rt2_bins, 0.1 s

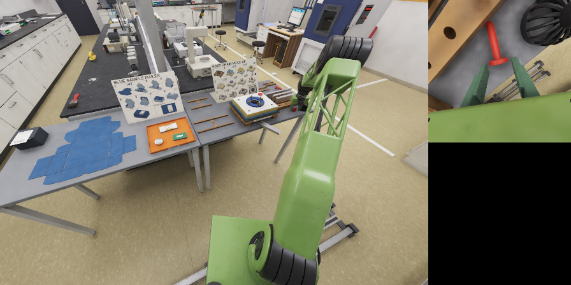R 1015 -350 19, 16 -12 -98, -1 -99 12, 47. Base. Head 5 49. Camera 18 202 704, 66 6 -75, 9 -100 0

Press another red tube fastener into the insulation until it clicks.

0 128 128 127 128 128 128 141 128 128 128 128 128
